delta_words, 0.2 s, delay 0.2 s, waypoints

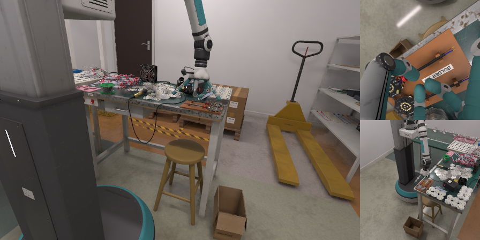R 101 240 868, -3 99 -16, 34 16 93, 14, tips 0 -15 133, 113 -37 129, 9 12 133, -9 12 133, -112 -36 130. Base. Camera 1047, 2 39 92, 100 -6 0

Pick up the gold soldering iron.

R up 4 tipaway 0 open 1t500500500i500500500m500500500r500500500l500500500 B500500500
